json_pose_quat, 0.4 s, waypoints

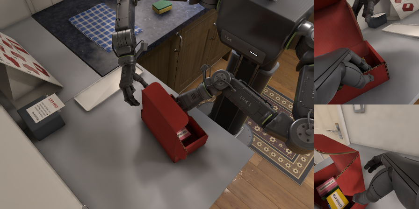R 537 -121 139, -16 69 -71, 98 22 0, 58, tips 13 4 104, 20 75 105, 5 75 105, -8 34 55, -18 33 50. L 419 -48 51, 4 -40 -92, -97 22 -14, 0, tips 14 -34 103, 20 -43 106, 5 -43 104, -8 -36 47, -18 -35 42. Base. Camera 886 275 841, -42 -39 -82, -70 71 2
{"right": {"position": [0.537, -0.121, 0.139], "rotation": [0.300, -0.577, -0.721, -0.239], "gripper": 0.058, "thumb": [0.013, 0.004, 0.104], "index": [0.020, 0.075, 0.105], "middle": [0.005, 0.075, 0.105], "ring": [-0.008, 0.034, 0.055], "little": [-0.018, 0.033, 0.050]}, "left": {"position": [0.419, -0.048, 0.051], "rotation": [0.109, 0.601, -0.773, 0.172], "gripper": 0.000, "thumb": [0.014, -0.034, 0.103], "index": [0.020, -0.043, 0.106], "middle": [0.005, -0.043, 0.104], "ring": [-0.008, -0.036, 0.047], "little": [-0.018, -0.035, 0.042]}, "base": [0.000, 0.000, 0.000]}

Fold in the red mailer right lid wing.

{"right": {"position": [0.499, -0.168, 0.135], "rotation": [0.249, -0.586, -0.737, -0.226], "gripper": 0.032, "thumb": [0.013, 0.018, 0.104], "index": [0.020, 0.060, 0.105], "middle": [0.005, 0.061, 0.105]}, "left": {"position": [0.437, -0.059, 0.051], "rotation": [0.099, 0.644, -0.737, 0.178], "thumb": [0.019, -0.071, 0.078], "index": [0.012, -0.017, 0.090], "middle": [0.003, -0.027, 0.094]}}
